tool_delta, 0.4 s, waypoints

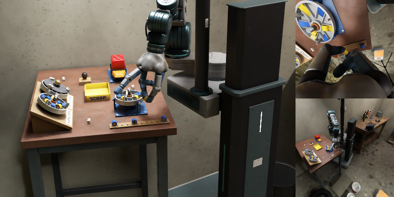R -21 625 1464, -19 97 -16, 50 -4 -86, 10, tips 0 -13 157, -23 0 99, 0 16 160, -122 0 139. Base. Camera 714, -1 40 92, 100 3 0

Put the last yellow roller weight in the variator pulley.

R488451464495500449490t500505498i500500501m500493497r497500497
